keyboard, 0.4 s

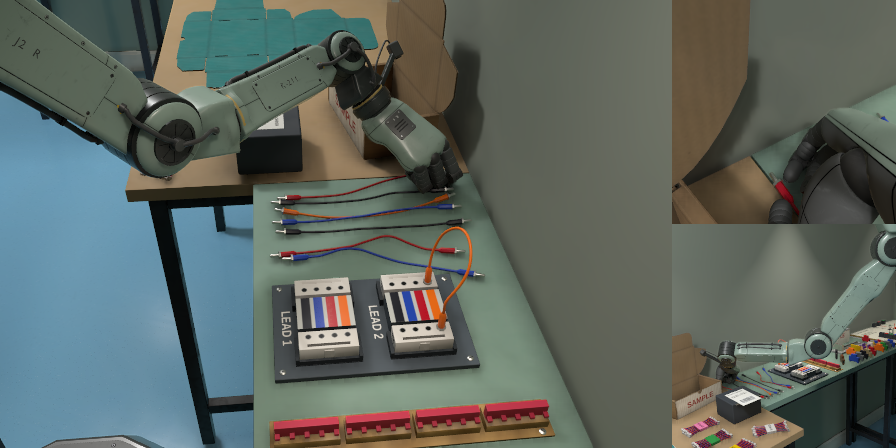R 170 635 903, 33 91 26, 62 0 -78, 11, tips 23 35 128, 24 78 131, 8 52 89, -14 48 79. Base. Camera 633, 0 64 77, 100 -1 0

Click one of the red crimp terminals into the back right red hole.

> r5 w1
